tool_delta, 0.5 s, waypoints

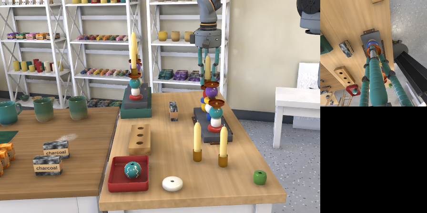R 177 361 1259, 0 100 0, 87 0 50, 36. Base. Camera 519, -1 35 94, 100 3 0

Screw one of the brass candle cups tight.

R500501501501500373500 B500500500
